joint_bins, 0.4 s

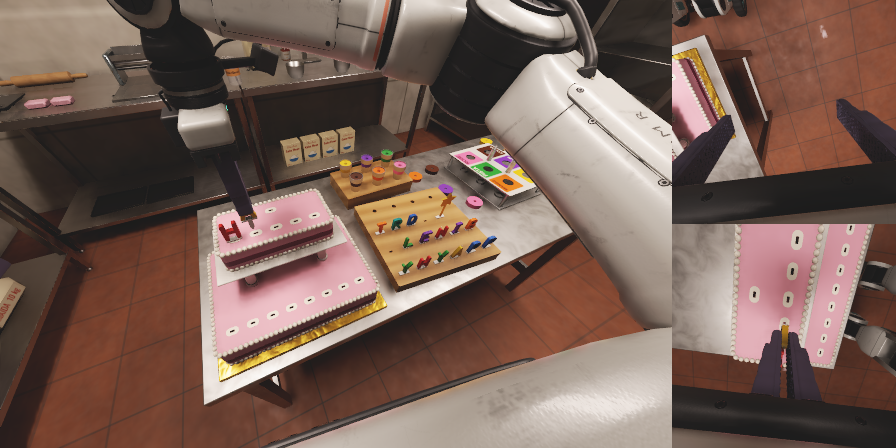R joints 107 -1 -87 70 105 -98 -27, 460 57 293, 1 0 -100, -99 -14 -1, 7. L joints 119 74 -94 102 103 -112 30, 392 411 320, 0 1 -100, 0 100 1, 128. Torso joints 390. Base. Head -15 48. Camera 146 -20 558, 65 -17 -74, -26 -97 0

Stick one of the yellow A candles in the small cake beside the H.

118 131 124 136 120 136 131 9 128 128 128 128 128 128 128 255 128 128 128 128 128 128
